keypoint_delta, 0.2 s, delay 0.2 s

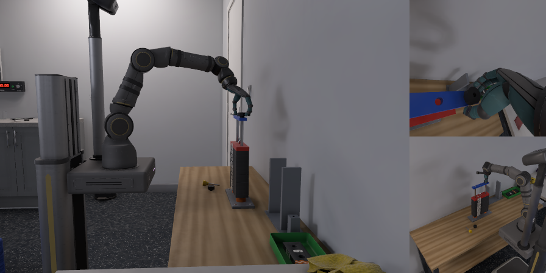R 147 62 1246, 0 100 0, 74 0 -67, 44, tips 12 11 104, 21 69 106, 5 67 105. Base. Camera 438, 0 13 99, 100 0 0

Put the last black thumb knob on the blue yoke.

R499480501496501502503501497t500499500i500500500m501501500 B500500500
